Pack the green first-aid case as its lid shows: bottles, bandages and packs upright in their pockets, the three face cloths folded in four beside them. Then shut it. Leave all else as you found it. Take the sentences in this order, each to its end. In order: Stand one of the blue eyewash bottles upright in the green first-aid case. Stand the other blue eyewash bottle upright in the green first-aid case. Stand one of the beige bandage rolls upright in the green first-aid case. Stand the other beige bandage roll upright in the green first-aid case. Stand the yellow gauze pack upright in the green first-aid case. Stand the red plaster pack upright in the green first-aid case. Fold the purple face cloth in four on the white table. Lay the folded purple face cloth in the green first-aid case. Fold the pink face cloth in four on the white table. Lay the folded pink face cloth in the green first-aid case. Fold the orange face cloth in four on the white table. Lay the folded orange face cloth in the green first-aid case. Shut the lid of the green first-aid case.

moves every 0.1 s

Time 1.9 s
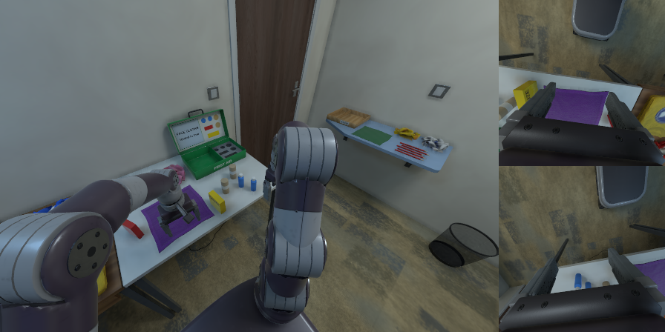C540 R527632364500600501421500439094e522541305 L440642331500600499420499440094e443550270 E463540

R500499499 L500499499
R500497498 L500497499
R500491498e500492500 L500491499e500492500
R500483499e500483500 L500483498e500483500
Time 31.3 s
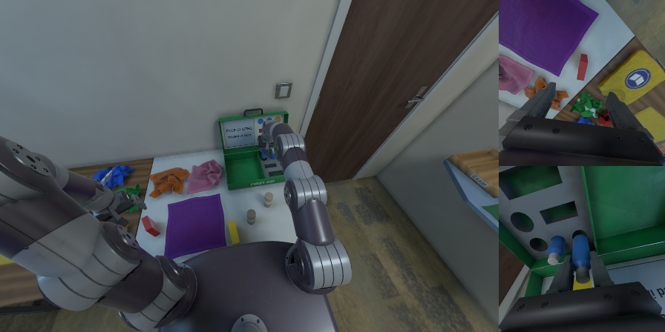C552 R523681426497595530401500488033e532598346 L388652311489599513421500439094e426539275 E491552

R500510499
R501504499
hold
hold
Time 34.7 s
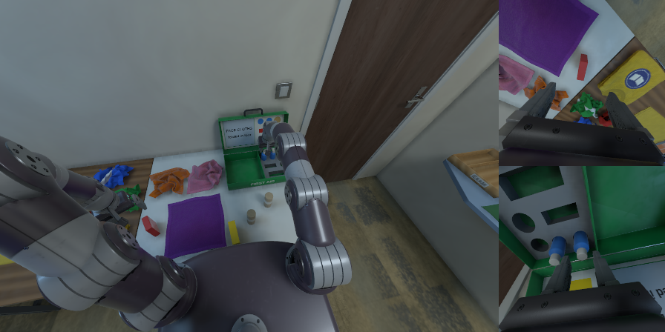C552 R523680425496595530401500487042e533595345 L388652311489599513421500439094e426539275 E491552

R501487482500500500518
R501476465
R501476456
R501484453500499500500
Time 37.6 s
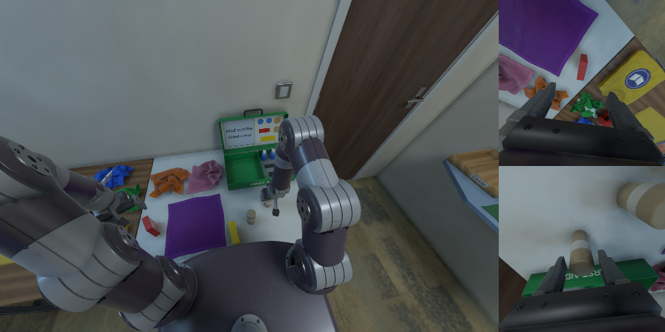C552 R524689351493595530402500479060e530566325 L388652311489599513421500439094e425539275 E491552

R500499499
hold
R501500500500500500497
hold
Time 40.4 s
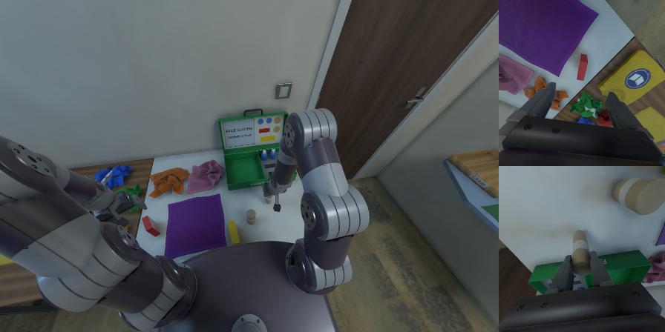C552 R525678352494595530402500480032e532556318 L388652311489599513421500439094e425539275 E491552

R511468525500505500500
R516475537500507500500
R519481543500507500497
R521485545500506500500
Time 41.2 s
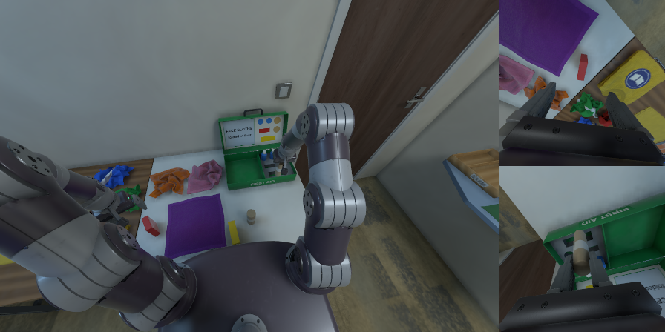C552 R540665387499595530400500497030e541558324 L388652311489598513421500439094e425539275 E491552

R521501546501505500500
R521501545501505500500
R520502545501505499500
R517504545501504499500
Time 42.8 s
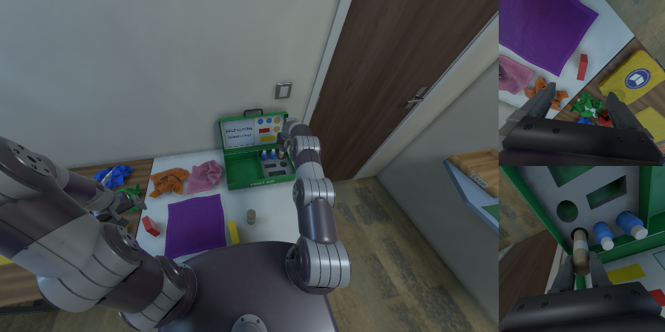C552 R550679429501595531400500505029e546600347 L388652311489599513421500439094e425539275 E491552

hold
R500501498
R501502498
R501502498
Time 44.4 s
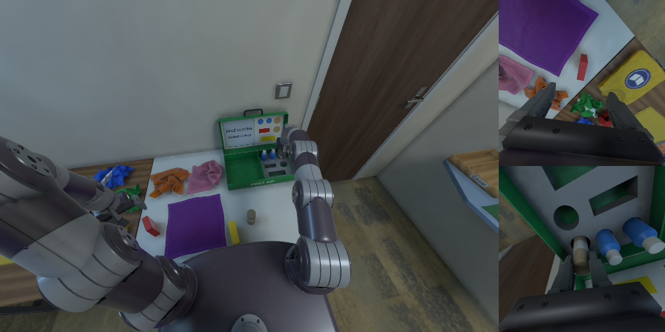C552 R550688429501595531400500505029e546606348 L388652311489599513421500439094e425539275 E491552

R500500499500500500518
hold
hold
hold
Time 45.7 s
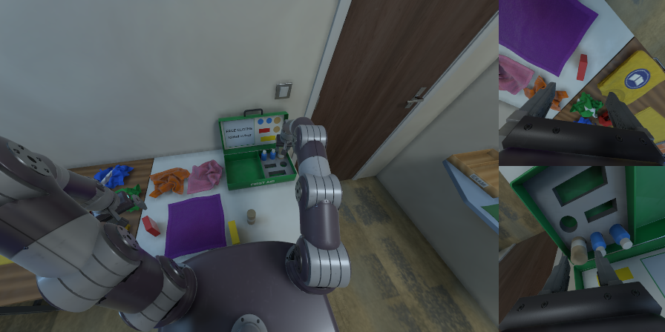C552 R547675421501595531400500503047e545586344 L389652311489599513421500439094e425539276 E491552

hold
hold
hold
hold
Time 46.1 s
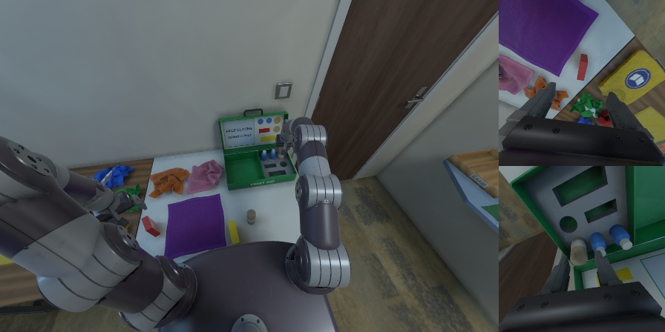C552 R547675421501595531400500503047e545586343 L388652311489599513421500439094e425539275 E491552

R493492480500499500513
R485488461500497500500
R480489454500495500500
R478495453500495500500
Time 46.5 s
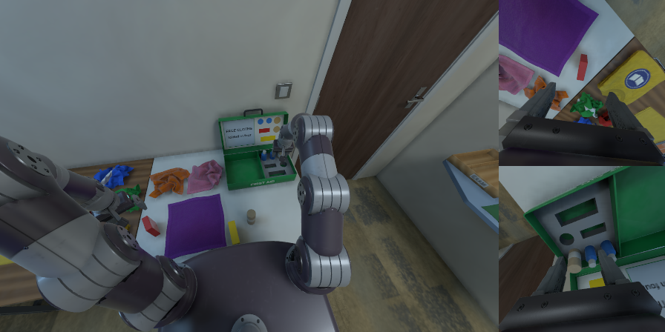C552 R540672406500595531400500498060e542573337 L388652311489599513421500439094e425539275 E491552

R477500453499495500500
R477501454499494500500
R477501453499494500500
R477501452499493501500
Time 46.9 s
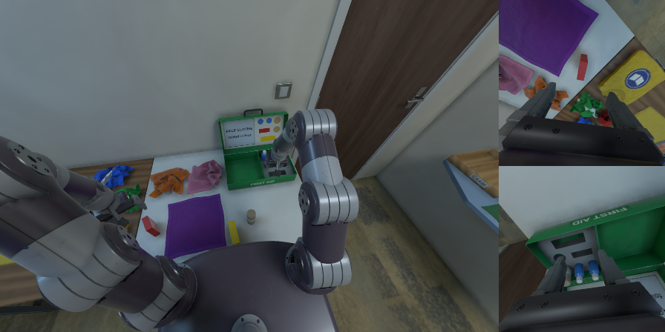C552 R530672386497595531401501490060e537563328 L388652311489599513421500439094e425539275 E491552

R477501452499492501500
R477500453500491500500
R477501454500490500500
R476501454499490500500e490495472 Le500499500
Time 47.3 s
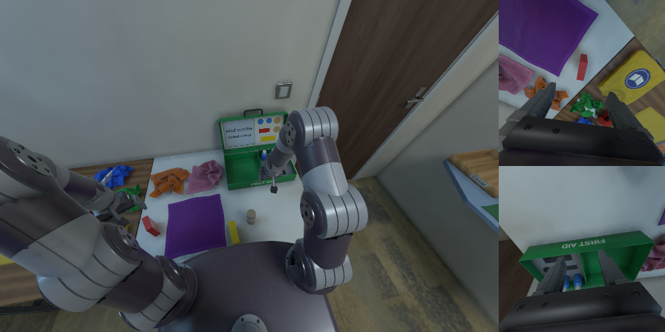C552 R521673366493595531403501476060e532557319 L388652311489599513421500439094e425539275 E491552

R476501453499489500500e492500463 Le500499500
R476500452499489500500e493501460 Le500499500
R475500452499489501500e494501462 Le500499500
R475502454499489501500e495502465 Le500499500
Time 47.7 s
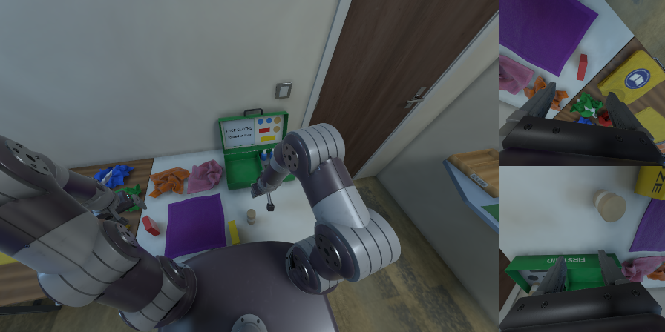C552 R511674346488595529408501461060e529556304 L388652311489599513421500439094e425539276 E491552

R479504459499489500500e497505469 Le500499500
R482506465499489500500e499507472 Le500499500
R483507468500490501500e500509474 Le500499500
R484507470500491500500e498508480
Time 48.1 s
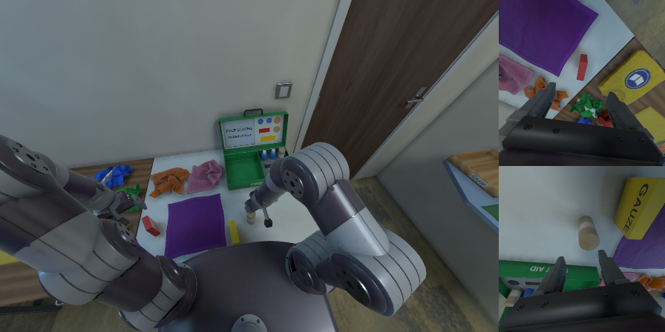C552 R503677330484595527416501446060e527559292 L388652311489599513421500439094e425539276 E491552

R489504480499494500500
hold
hold
hold
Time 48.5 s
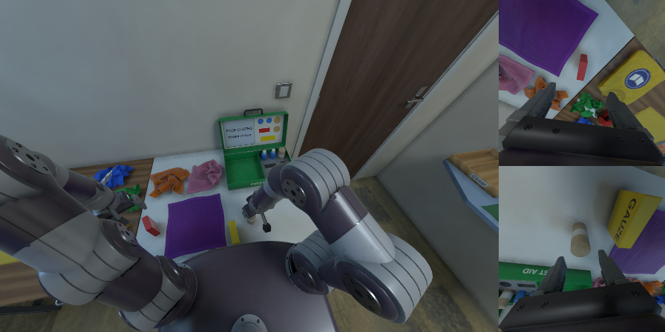C552 R502677328483595526417500444060e528560290 L388652311489599513421500439094e425538276 E491552

hold
hold
R500508499
R500516499e496514506
R501517499500499501500e492513512
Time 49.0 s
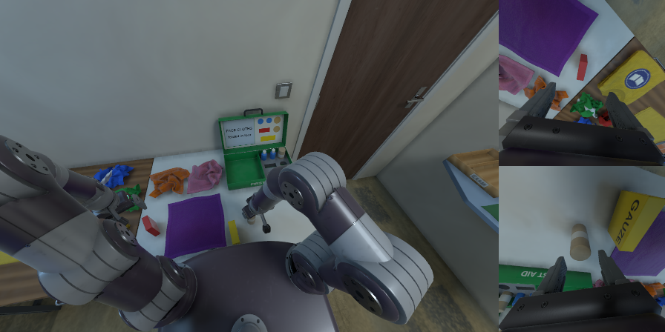C552 R502681328483595525417500444060e527563291 L388652311489598514421500439094e425538276 E491552

R501516499e491510514
R501516500e490510515
R501514500e491509514
R501508499e494505508
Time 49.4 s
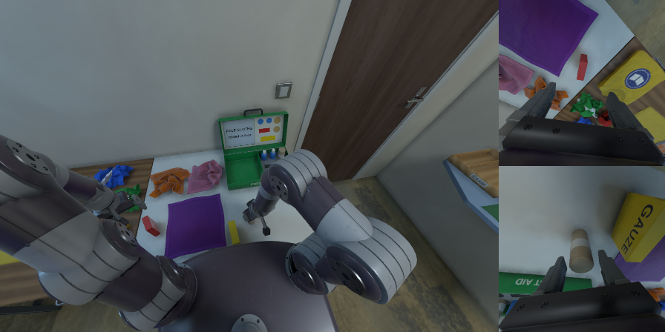C552 R502689328482595525417500444060e523568298 L388652311489599513421500439094e425539276 E491552

Re498501502
hold
hold
R501499499500500500497
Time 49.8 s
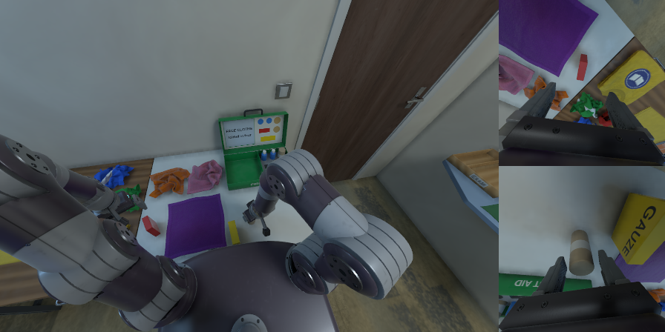C552 R502689328482595525417500444060e522568298 L388652311489599513421500439094e425539276 E491552

R500499500500500500496
hold
R501500499500500500497
hold
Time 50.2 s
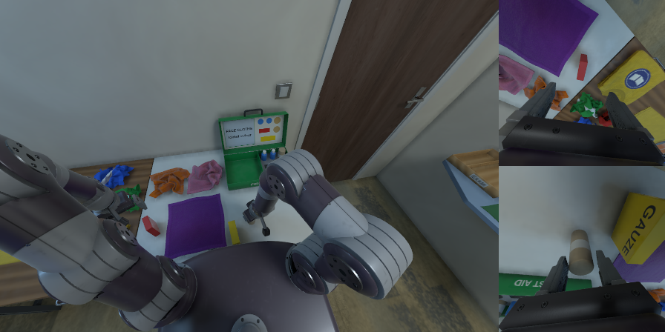C552 R502689328482595525418500443053e522568298 L388652311489599513421500439094e425539276 E491552

R501499499500500500497
R501499500
R501500500501500500497
hold
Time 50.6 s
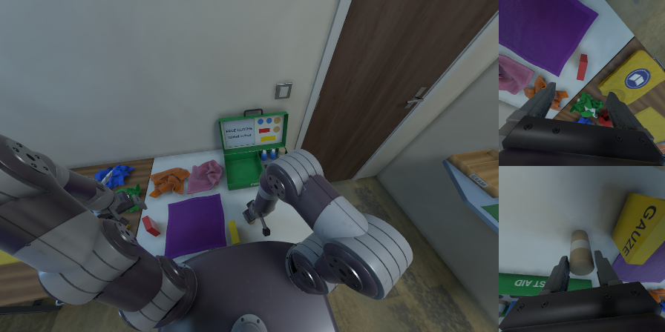C552 R502690328483595526417500444047e522568298 L388652311489599513421500439094e425539276 E491552

R500499499500500500497
hold
R501499500500500500497
hold
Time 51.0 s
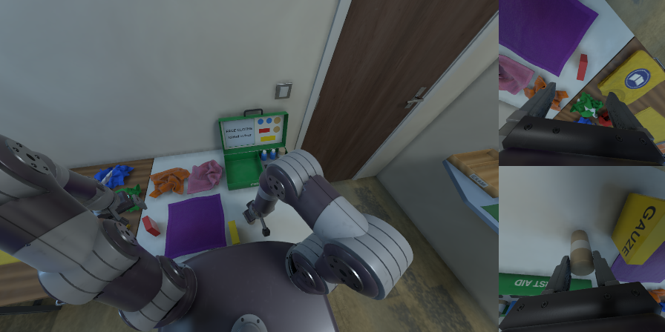C552 R502689328483595526417500444042e522568298 L388652311489599513421500439094e425539276 E491552

R501499500500500500497
hold
hold
R501500499
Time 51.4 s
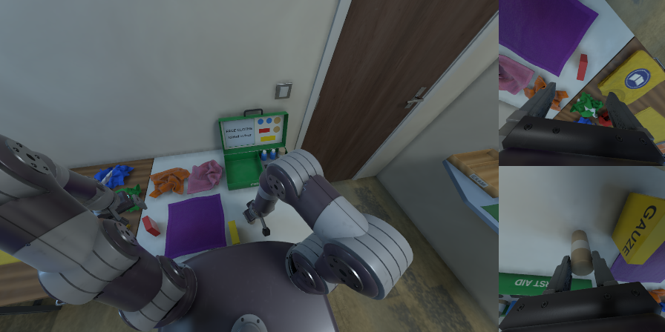C552 R502689328483595525417500444039e522568298 L388652311489599513421500439094e425539276 E491552

R501500499500500501497
R500499499500500501496
R500499499500500500500
hold
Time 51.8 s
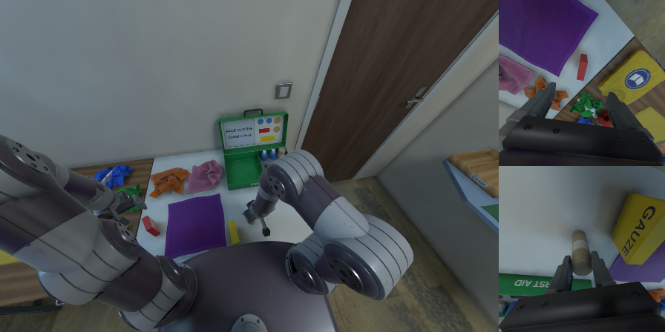C552 R502689328482595525417500444036e522568298 L388652311489599513421500439094e425539276 E491552

R501500500
R502491501500501500497e501492500 Le500501500
R503475503500502500496e504477497 Le500501500
R506466510500504500500e507470498 Le500501500
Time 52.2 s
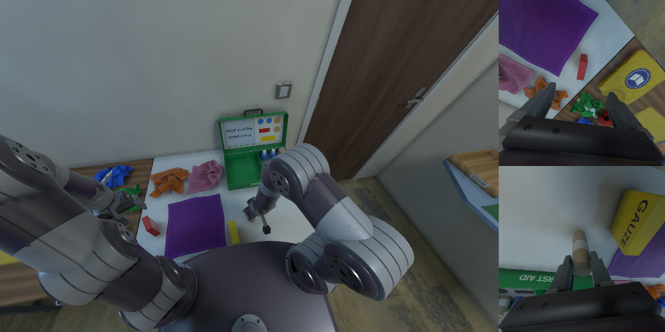C552 R502682329483595526416500445033e523563297 L388652311489599513421500439094e425539276 E491552

R511466519500507500500e509471503 Le500501500
R517471529500510500500e509476510 Le500501500
R521477537500512500500e510482517 Le500501500
R524481541500513500500e510488519 Le500501500
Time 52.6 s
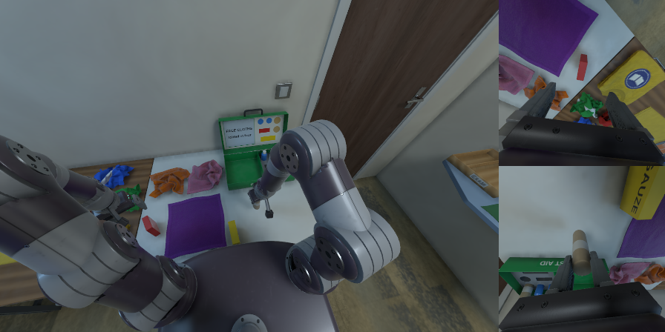C552 R509671342487595528409500459032e527553301 L388652311489598514421500439094e425539276 E491552

R525484541500513499500e510491519 Le500501500
R527486540500512500500e512495517 Le500501500
R531490541501512500500e515502515
R534493542501512500500e517506515
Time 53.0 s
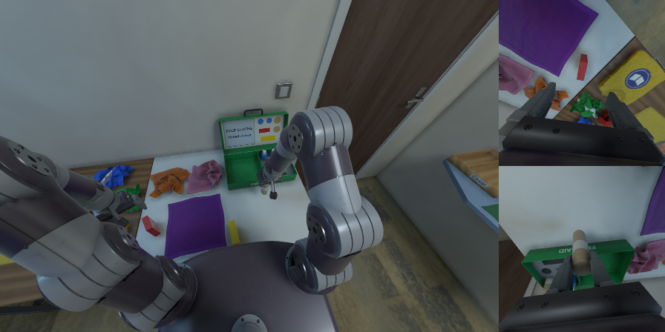C552 R522666362493595530402500478032e533551311 L388652311489599514421500439094e426539275 E491552

R534495542500511500500e516508518
R534496542500511500500
R532498542501510500500
R531499542501509499500
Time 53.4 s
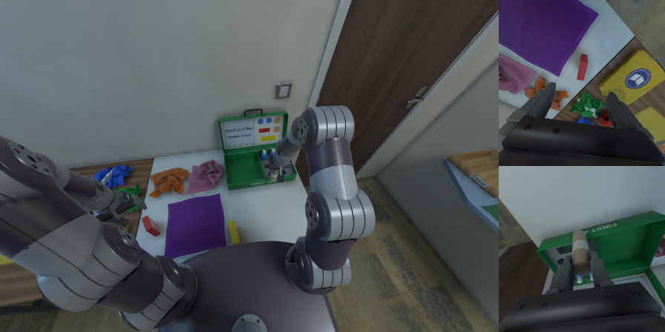C552 R533665378497595530400499491032e538555317 L388652311489599513421500439094e425539275 E491552

R531499542501508499500
R530500542501508500500
R529500542501508500500
R527502541501507499500
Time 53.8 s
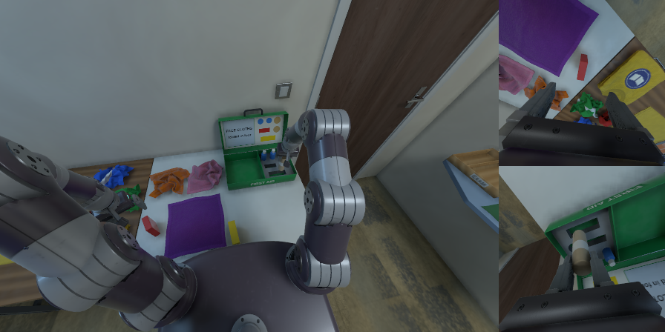C552 R547665399501595530400500503032e545565329 L388652311489598514421500439094e425539275 E491552

R523505539501505499500
R516510535501503500500
R511514530501502500500
R507517524
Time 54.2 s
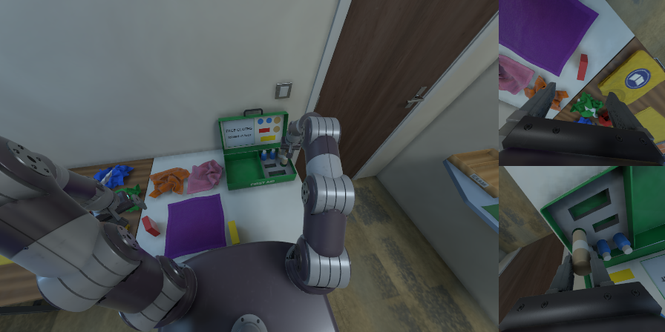C552 R552670411502595530400500507032e547574336 L388652311489598513421500439094e425539275 E491552

R503517515
R502516508
R501516502
R500513500
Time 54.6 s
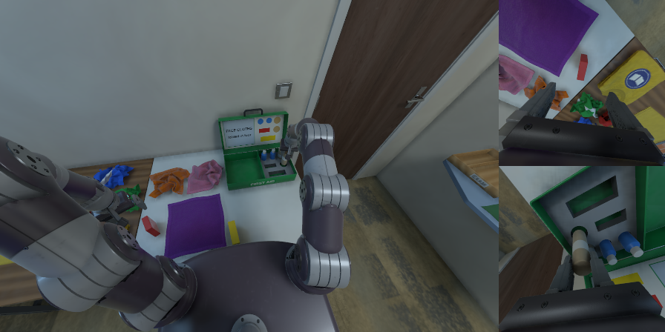C552 R552678414502595530400500507032e547583341 L388652311489599513421500439094e425539275 E491552

R500506499
hold
R500499499
hold
R500500499
R501501498
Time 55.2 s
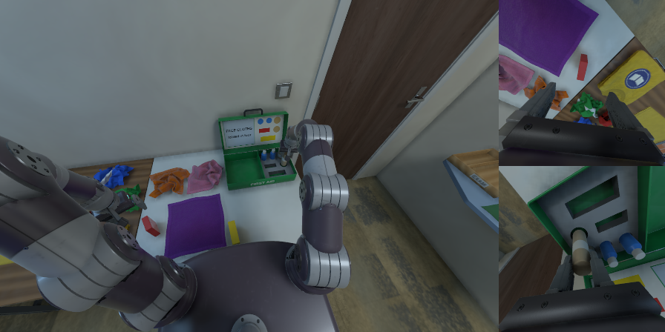C552 R552679414502595531400500507032e547584341 L388652311489599513421500439094e425539275 E491552

R501502498
R500502499
R500503499
R500505499
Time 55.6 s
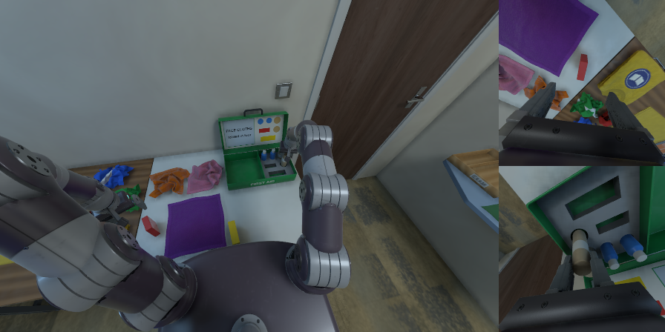C552 R552681414502595531400500507032e547585341 L388652311489599513421500439094e425539275 E491552

R500506499
R500506499
R501507499
R501507499
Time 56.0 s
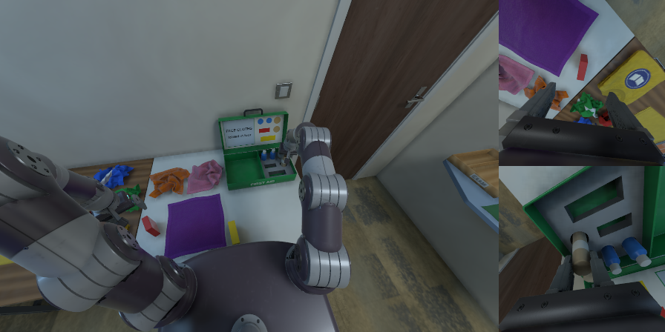C552 R553684414502595531400500507032e548587342 L388652311489599513421500439094e425539275 E491552

R500507499
R500507499
R500506499
R500503499
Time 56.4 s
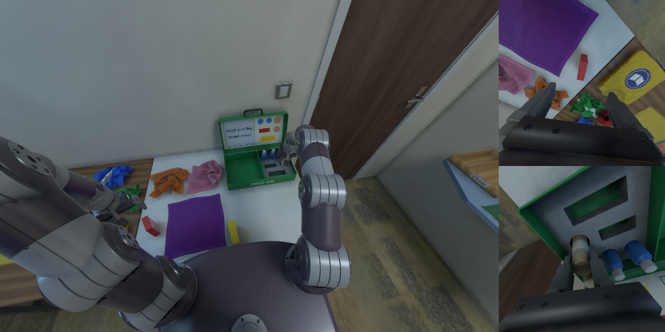C552 R553687414502595531400500507032e548589342 L388652311489599513421500439094e425539275 E491552

hold
hold
R500499499500500500518
hold
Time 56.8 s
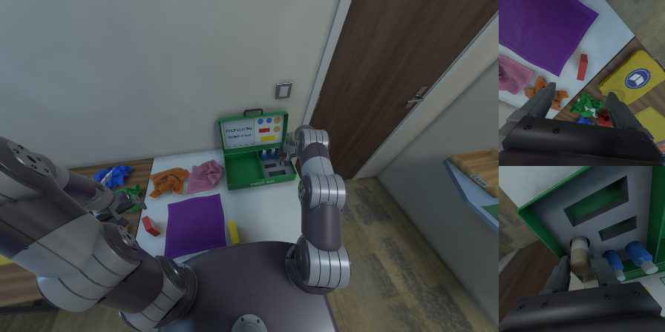C552 R552688414502595531400500507050e548590343 L388652311489599513421500439094e425539275 E491552

hold
hold
hold
hold
hold
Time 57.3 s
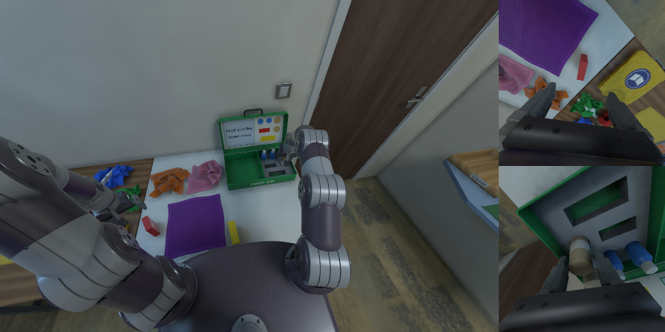C552 R552688414502595531400500507050e548590343 L388652311489599513421500439094e425539275 E491552

hold
R500485498
R499472494
R491473482498497500500
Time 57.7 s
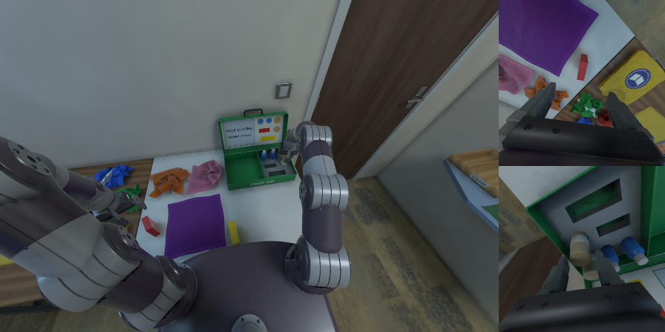C552 R552680412502595531400500506050e547585341 L388652311489599513421500439094e425539275 E491552

R482481470496495500500
R476488462494493500500
R473492457493492500500
R472494456493492500500
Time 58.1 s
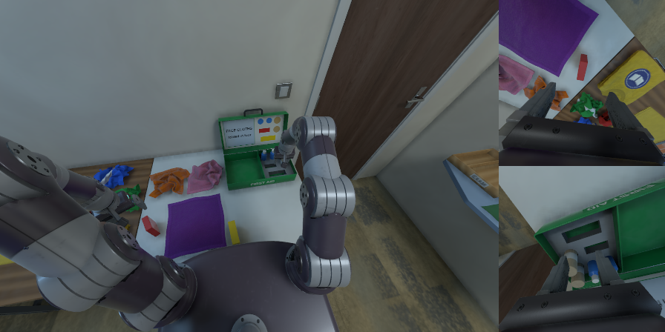C552 R540675394499598522400500494050e541570332 L388652311489599513421500439094e425539275 E491552

R472495456493492499500
R472497456493492499500
R472497456493493500500
R471499457494494500500
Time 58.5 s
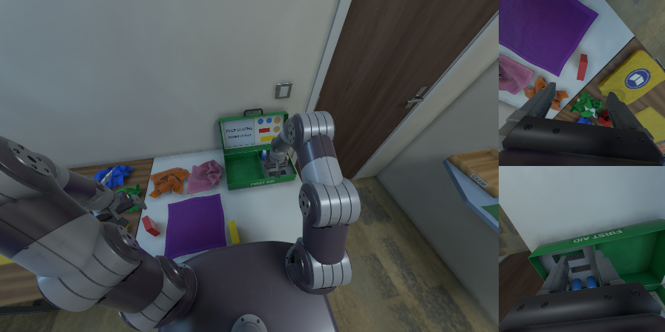C552 R527674375499599514401501484050e534563326 L388652311489599513421500439094e425539275 E491552

R470501458496496500500
R469502459497497500500
R468502459496497500500
R469502460496498500500
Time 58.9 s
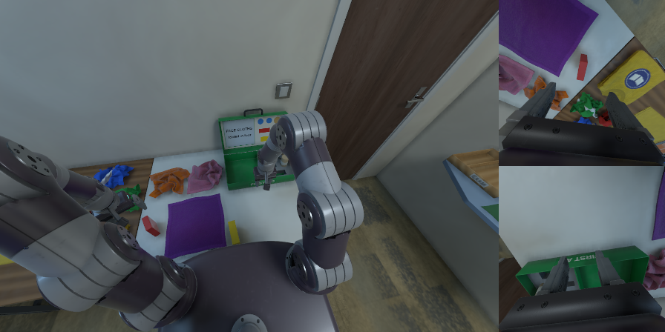C552 R515675360499600510402501480050e528560320 L388652311489599513421500439094e425539275 E491552

R469502459497498500500
R469502459497497500500
R469502459497497500500
R469502459497497500500
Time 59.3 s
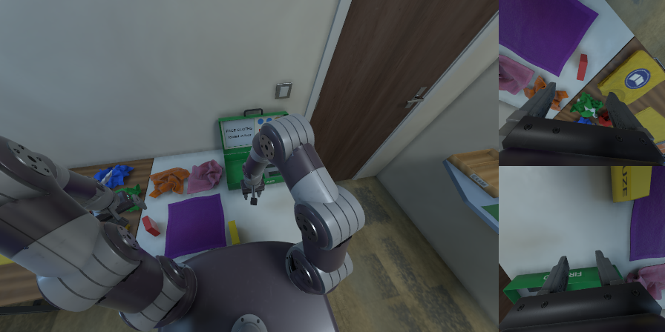C552 R501676343500600507403501477050e519558313 L388652311489599513421500439094e426539275 E491552

R469503459496497500500
R469502460496498500500
R470502460497498500500
R473505459497498500500
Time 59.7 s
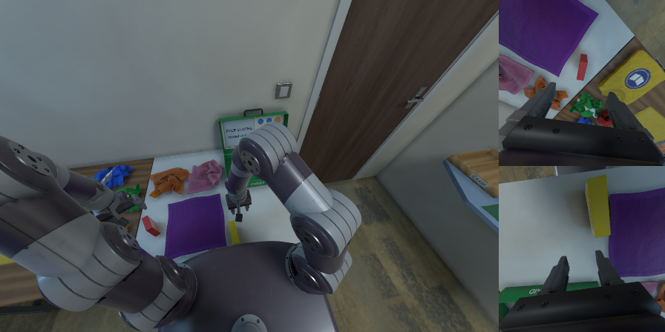C552 R488678326501600503404501473050e509557305 L389652311489599513421500439094e426539275 E491552

R477508461497498501500
R484511465
R492513471
R498509483
